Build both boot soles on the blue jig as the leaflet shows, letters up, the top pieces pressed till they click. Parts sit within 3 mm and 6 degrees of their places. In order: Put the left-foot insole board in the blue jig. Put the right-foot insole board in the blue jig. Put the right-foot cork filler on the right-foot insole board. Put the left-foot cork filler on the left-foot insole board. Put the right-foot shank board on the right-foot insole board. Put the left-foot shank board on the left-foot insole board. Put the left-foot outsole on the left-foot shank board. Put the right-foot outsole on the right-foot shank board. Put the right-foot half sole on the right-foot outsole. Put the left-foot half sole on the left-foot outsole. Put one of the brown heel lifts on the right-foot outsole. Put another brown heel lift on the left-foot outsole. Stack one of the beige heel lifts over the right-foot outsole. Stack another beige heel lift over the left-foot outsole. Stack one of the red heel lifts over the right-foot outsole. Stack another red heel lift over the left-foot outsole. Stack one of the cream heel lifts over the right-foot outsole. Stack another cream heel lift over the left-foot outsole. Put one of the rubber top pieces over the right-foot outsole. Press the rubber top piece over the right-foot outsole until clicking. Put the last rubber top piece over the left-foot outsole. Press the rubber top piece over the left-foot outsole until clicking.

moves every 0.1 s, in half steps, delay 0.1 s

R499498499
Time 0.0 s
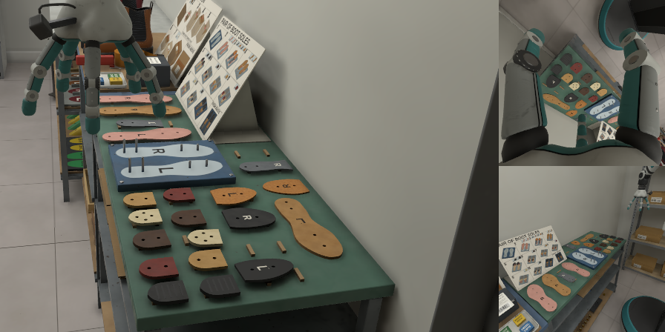C525 R450572448500600500483500599158t500410647i585472647m553573647r447573647l415472647e371450470

Ri502499499l498499499
Ri510497495l490497495
Ri519494489l481494489
Ri518494489l482494489
Ri516495489l484495489
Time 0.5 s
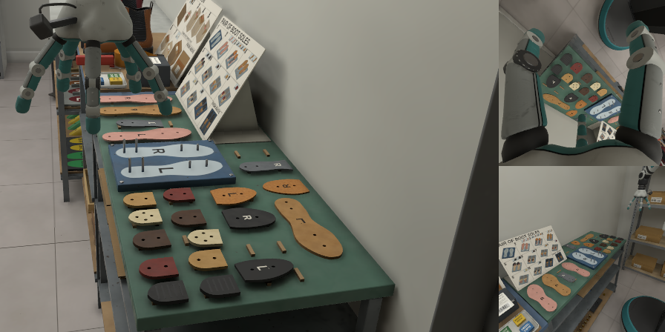C525 R450572448500600500483500599158t500410647i597468641m553573647r447573647l403468641e371450470

Ri513496490l487496490
hold
hold
hold
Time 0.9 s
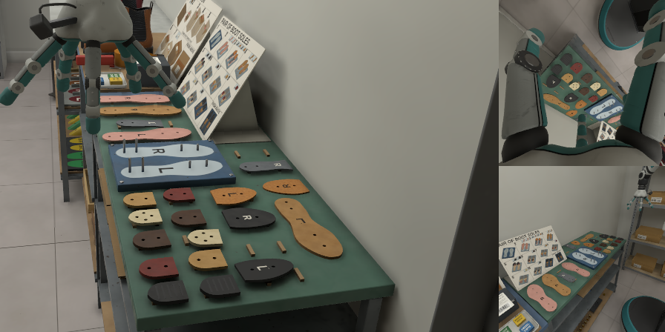C525 R450572448500600500483500599158t500410647i613463629m553573647r447573647l387463629e371450470

R497502500
R497512500e500512500
R497524500e499526501
R497534500e497538500
R499544499e500542500
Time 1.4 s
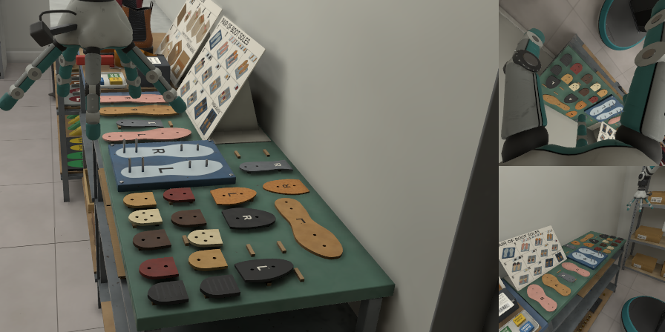C525 R450575448500600500483500599158t500410647i613463629m553573647r447573647l387463629e371453470

R497554497e507546499
R497548497e504544499
R499540499e500542500
R497538500e499542501
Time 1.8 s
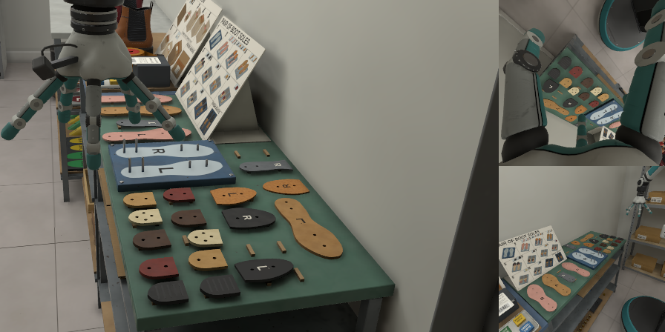C525 R450586448500600500483500599158t500410647i613463629m553573647r447573647l387463629e372462470

R497540500e500542500
R497542500e500542500
R499542499e500542500
R499542499e500542500
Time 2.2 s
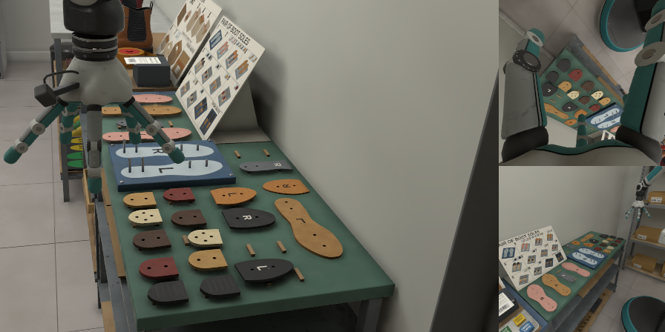C525 R450595448500600500483500599158t500410647i613463629m553573647r447573647l387463629e372471470

R499538499e500542500
R497538500e497540500
R497538500e499540501
R499538499e500540500
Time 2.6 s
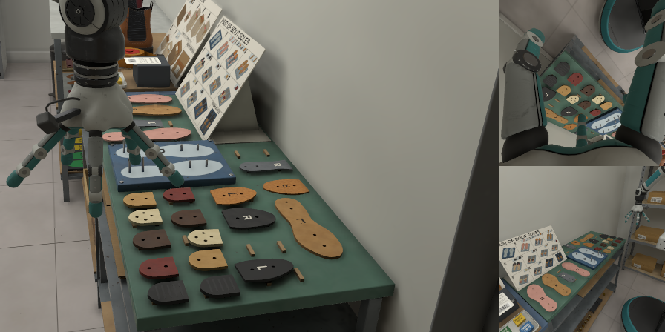C525 R450604448500600500483500599158t500410647i613463629m553573647r447573647l387463629e372480470

R499538499e500540500
R499536499e497540500
R497532500e493540501
R497522500e493532501
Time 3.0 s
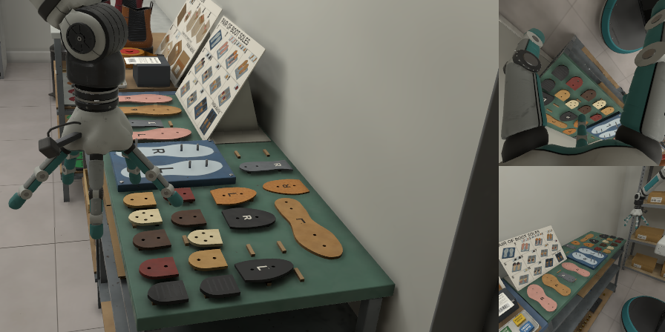C525 R450612448500600500483500599158t500410647i613463629m553573647r447573647l387463629e371489470

Re496516501
hold
hold
hold
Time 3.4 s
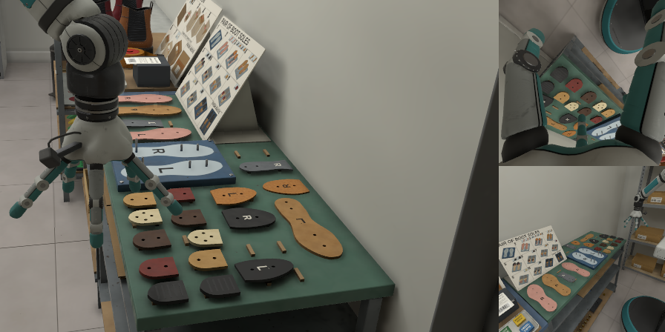C525 R450615448500600500483500599158t500410647i613463629m553573647r447573647l387463629e370493470

R499500499
hold
B503505500
B508515500
B514527500
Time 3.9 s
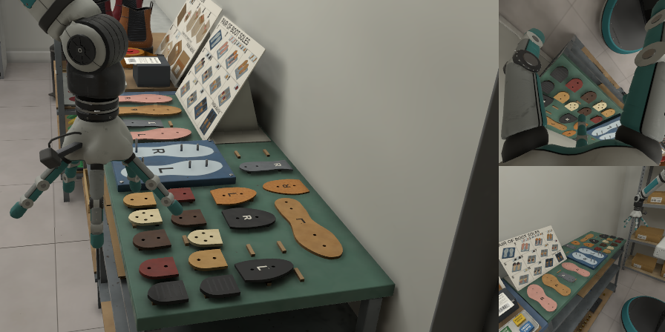C525 R451615449500600500483500599158t500410647i613463629m553573647r447573647l387463629e371493471

B520538500
B525546500
B528552501
B530555501
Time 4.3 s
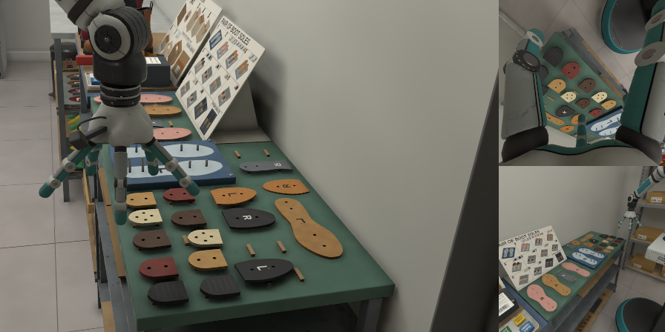C525 R457615468500600500483500599158t500410647i613463629m553573647r447573647l387463629e376493487

B530556500
B529555500
B527551500
B524545500
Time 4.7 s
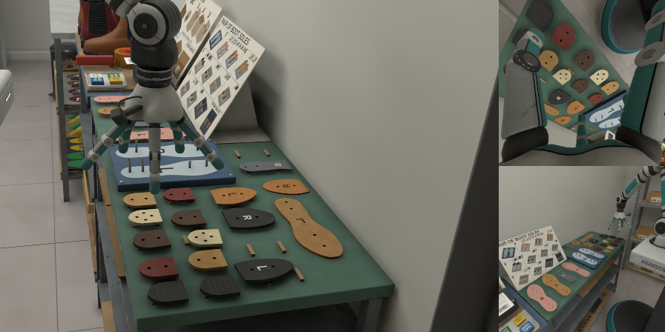C525 R465615494500600500483500599158t500410647i613463629m553573647r447573647l387463629e385493512

B519536500
B514526501
B508514501
hold
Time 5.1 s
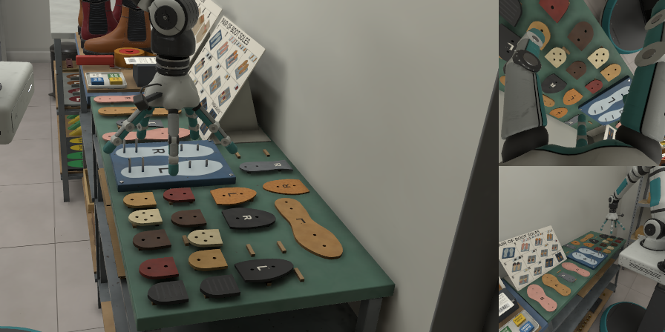C525 R471615509500600500483500599158t500410647i613463629m553573647r447573647l387463629e390493530

hold
hold
hold
hold
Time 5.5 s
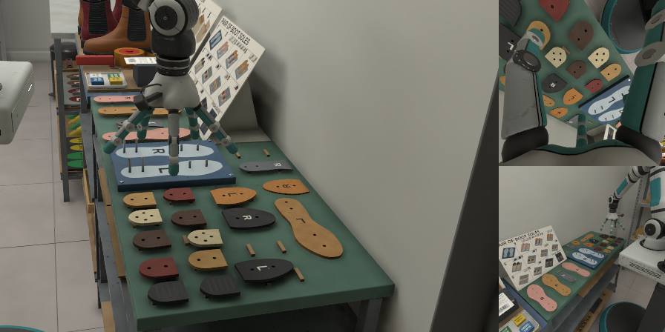C525 R470615509500600500483500599158t500410647i613463629m553573647r447573647l387463629e391493531

hold
hold
hold
R496488504t500503500m498498500r502498500
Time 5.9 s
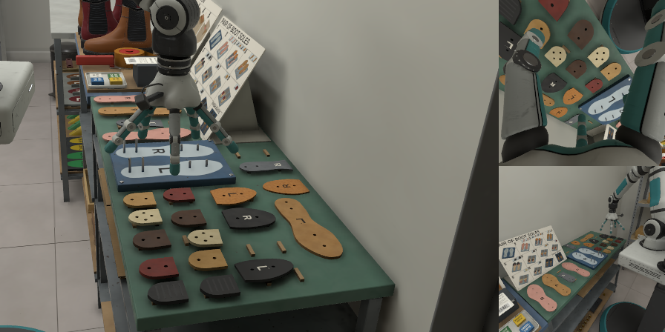C525 R471615509500600500483500599158t500410647i613463629m553573647r447573647l387463629e391493531

R494478514t500507500m496495500r504495500
R488474533t500510500m494492500r506492500
R482476553500498500500t500511500m494491500r506491500
R477484575t500509500m494491500r506491500
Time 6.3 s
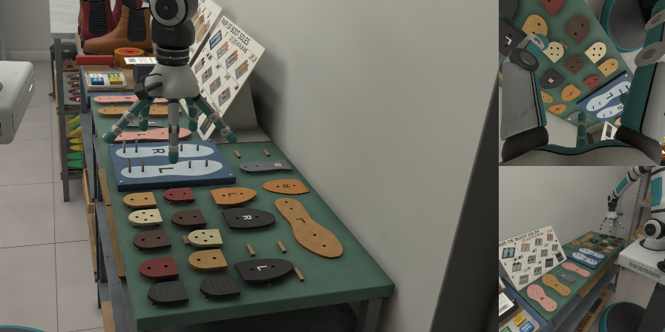C525 R469611514500600500483500598147t500418647i613463629m548566647r452566647l387463629e388492533

R470492591500498500500t500507500m494491500r506491500
R469496601t500505500m494491500r506491500
R469498604503496500500t500505500m494491500r506491500
R469498604503496500500t500506500m493491500r507491500
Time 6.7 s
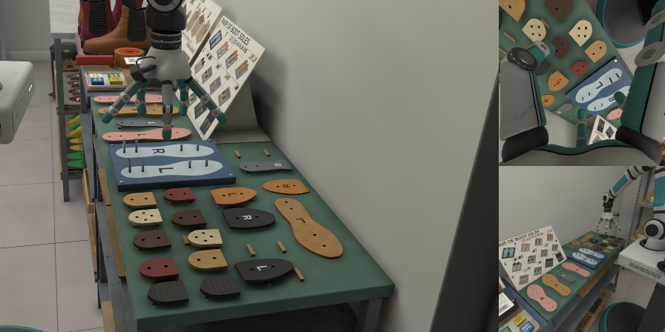C525 R464609534500600499481501598124t500428647i613463629m541556647r459556647l387463629e380490538

R467498602501496501500t500507500m493491500r507491500
R467498605501496501500t500508500m493491500r507491500
R467500605501494501500t500508500m493491500r507491500
R469500604t500508500m493491500r507491500
